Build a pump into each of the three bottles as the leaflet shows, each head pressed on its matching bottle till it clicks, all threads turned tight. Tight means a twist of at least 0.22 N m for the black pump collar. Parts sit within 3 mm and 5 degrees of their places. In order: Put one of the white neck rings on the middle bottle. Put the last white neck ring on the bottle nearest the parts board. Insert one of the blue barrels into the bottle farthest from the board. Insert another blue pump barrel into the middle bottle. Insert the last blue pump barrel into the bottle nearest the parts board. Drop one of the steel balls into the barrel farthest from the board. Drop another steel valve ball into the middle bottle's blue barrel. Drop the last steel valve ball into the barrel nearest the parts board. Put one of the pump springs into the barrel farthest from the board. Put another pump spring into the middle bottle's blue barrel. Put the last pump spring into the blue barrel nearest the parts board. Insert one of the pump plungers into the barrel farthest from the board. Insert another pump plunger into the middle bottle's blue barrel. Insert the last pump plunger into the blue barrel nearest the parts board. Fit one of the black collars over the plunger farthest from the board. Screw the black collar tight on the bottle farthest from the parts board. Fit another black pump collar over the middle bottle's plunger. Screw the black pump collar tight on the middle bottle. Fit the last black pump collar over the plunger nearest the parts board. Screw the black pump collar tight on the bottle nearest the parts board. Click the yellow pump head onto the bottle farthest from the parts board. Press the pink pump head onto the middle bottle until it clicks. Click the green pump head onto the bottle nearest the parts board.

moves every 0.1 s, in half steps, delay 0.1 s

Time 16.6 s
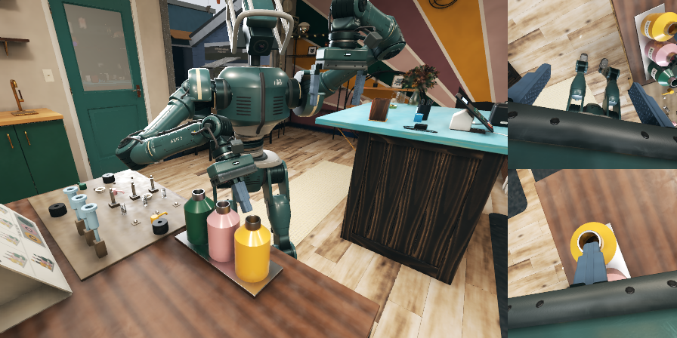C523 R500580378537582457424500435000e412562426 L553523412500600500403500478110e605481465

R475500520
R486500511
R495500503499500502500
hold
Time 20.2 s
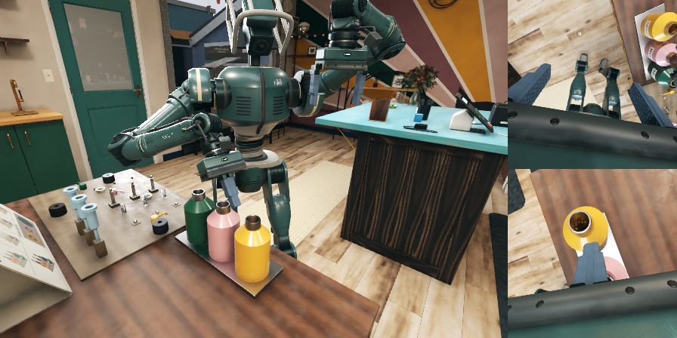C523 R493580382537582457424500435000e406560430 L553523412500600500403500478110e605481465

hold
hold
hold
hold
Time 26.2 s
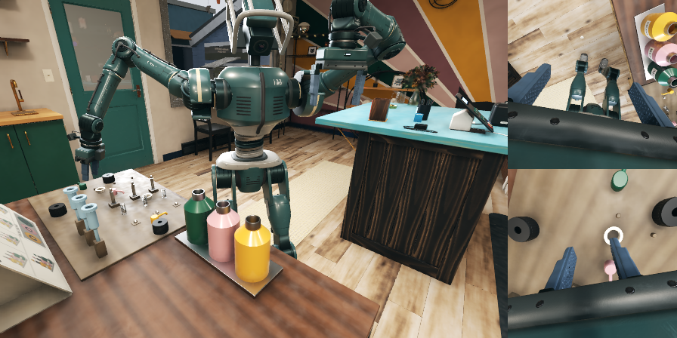C523 R343608474478598500503500600048e382490507 L553523412500600500403500478110e605481465

R499538533501516498500
R499518516501508498500
Re500506506
hold
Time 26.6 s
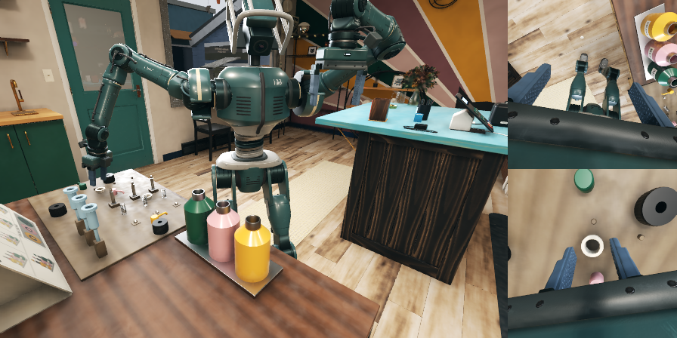C523 R343616482481598503516500599048e380495505 L553523412500600500403500478110e605481465

hold
R497516497
R495532494
R497534495
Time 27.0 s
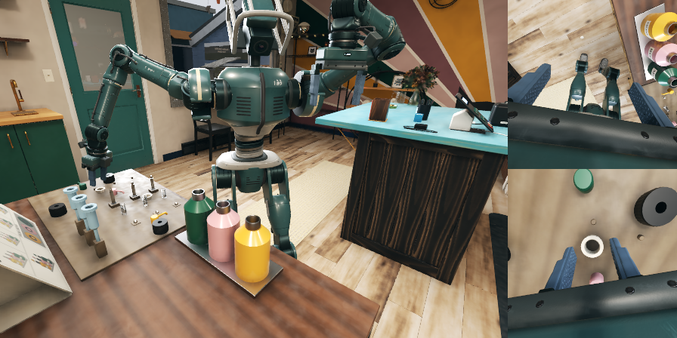C523 R343617482481598503516500599048e379496505 L553523412500600500403500478110e605481465

R498524499
R501516502
R500510500
R500506500
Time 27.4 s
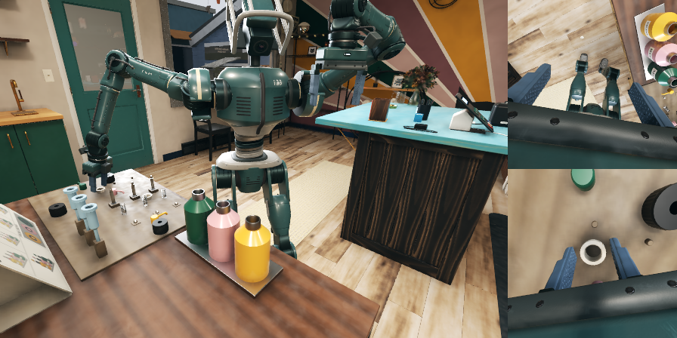C523 R343623481481598503516500599048e377500502 L553523412500600500403500478110e605481465

R500502500
hold
R500500500
R500500500500500500460
R500500500500500500460
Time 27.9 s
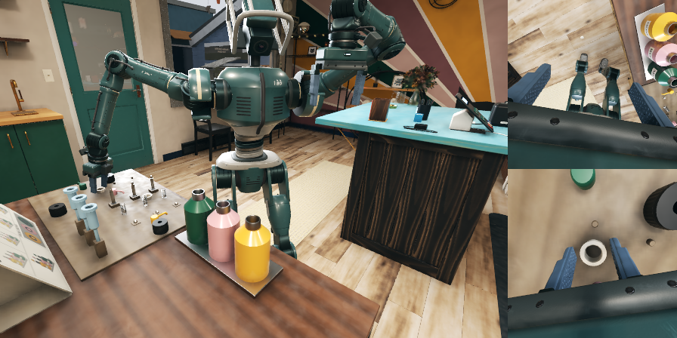C523 R343624481481598503516500599048e377501502 L553523412500600500403500478110e605481465

R500500500500500500460
R500500500500500500464
R500496500
R500480500500498500500
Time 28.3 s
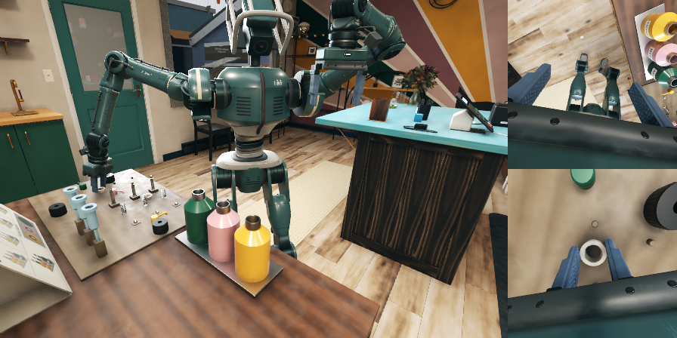C523 R343624481481598503516500599035e377501502 L553523412500600500403500478110e605481465

R501456496500494500500
R503426482500482500500
R506404464500470500500
R512402439500466500500
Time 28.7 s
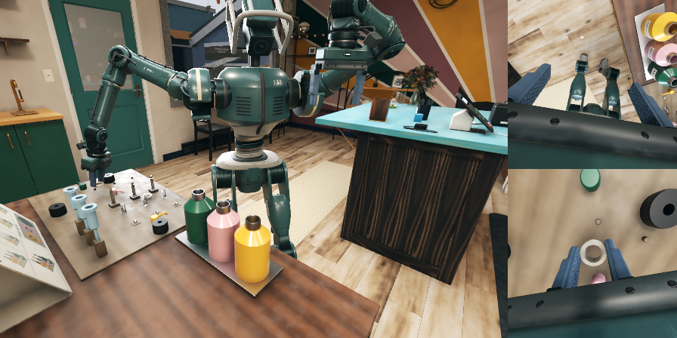C523 R343615480480598502510500600035e380495506 L553523412500600500403500478110e605481465

R518410418500464500500
R524422403500462500500
R530432396500462500500
R540444393500464500500
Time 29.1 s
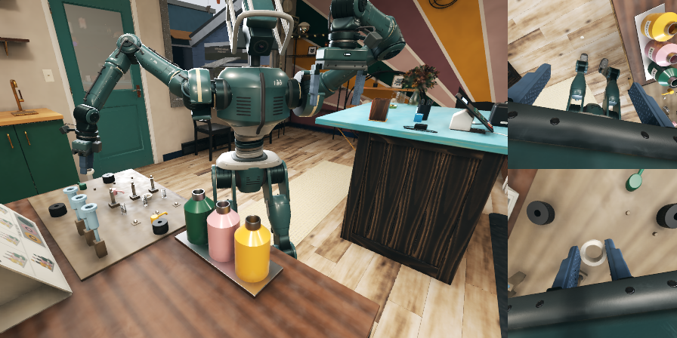C523 R346595464480598497483500599035e386486510 L553523412500600500403500478110e605481465

R546452393501464498500
R554458393501462498500
R562462395500464500500
R572468398500464500500
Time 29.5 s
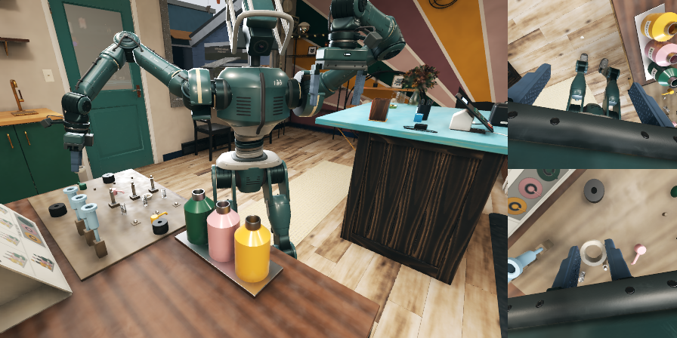C523 R355584441482598492457500590035e385485504 L553523412500600500403500478110e605481465

R577474402500464500500
R581476407500464500500
R589478411499464498500
R595482419499464498500e476538447
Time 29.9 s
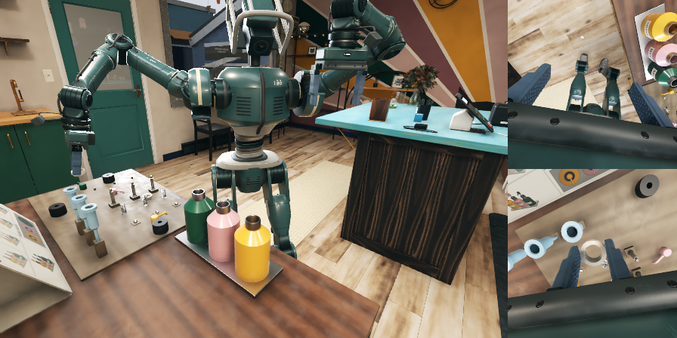C523 R371577420484598487434499575035e381488494 L553523412500600500403500478110e605481465

R599486425500462500500e476548441
R605488433500464500500
R610490438501464498500
R614492446501464498500
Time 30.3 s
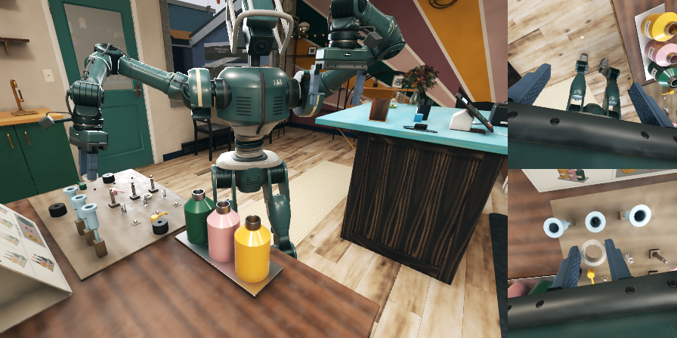C523 R392573403489598484416499554035e376498481 L553523412500600500403500478110e605481465

R617496455500464500500
R616500465500464500500
R614502473501466498500e526654405
R620504481501466498500e550630402
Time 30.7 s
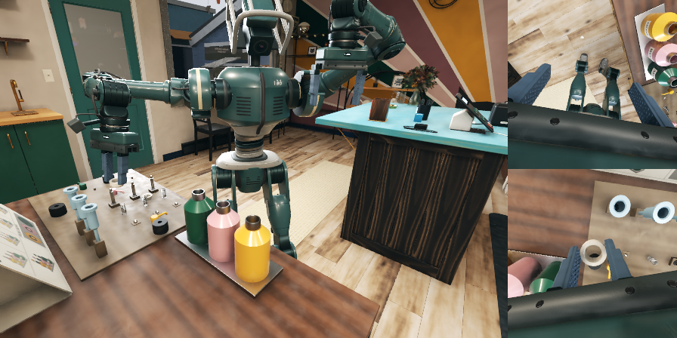C523 R417571393494598481405499530035e374522463 L553523412500600500403500478110e605481465

R627502487500464500500e564594402
R628508498500464500500e565562415
R627510506501464498500e560524424
R627514516501464498500e556502431
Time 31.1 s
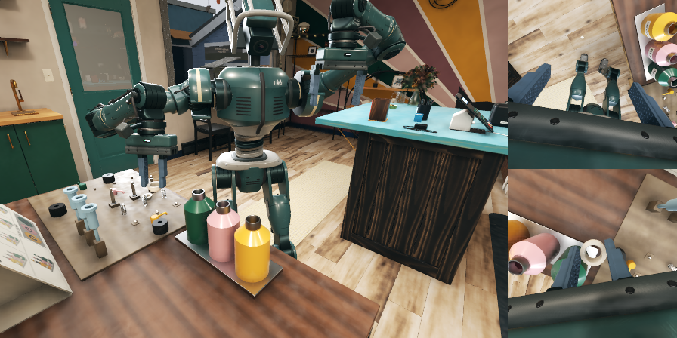C523 R444572390499598480400499504035e386544442 L553523412500600500403500478110e605481465

R622516523501464498500e560504436
R611520528501466498500e559506447
R597522533501470498500e559514457
R573518530501476498500e546514470
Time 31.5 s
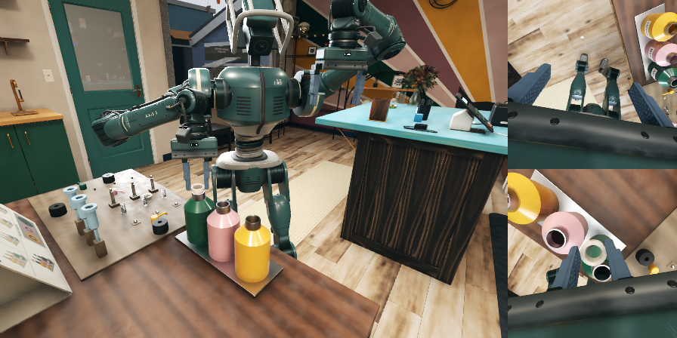C523 R470575394504598480403499477035e399545428 L553523412500600500403500478110e605481465

R548514522501484498500
R524508511501492498500
R507504504
hold
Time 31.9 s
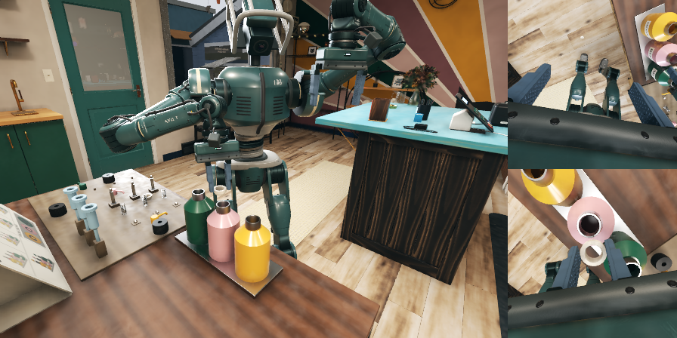C523 R481578399507598481406500465035e406548423 L553523412500600500403500478110e605481465

hold
R505502485
R508506471
R512506468
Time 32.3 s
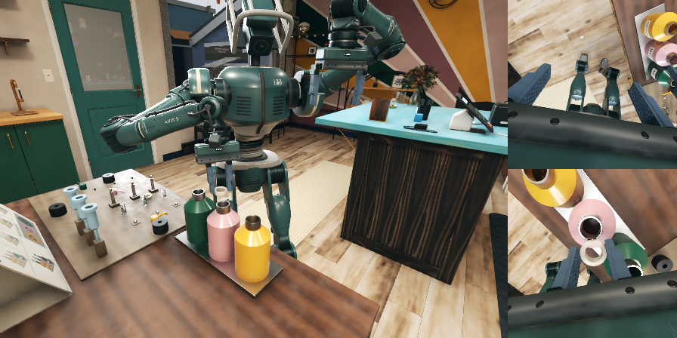C523 R482578397507598481407500464035e406548423 L553523412500600500403500478110e605481465

R508506471
R507504477
R505506483
R502508492
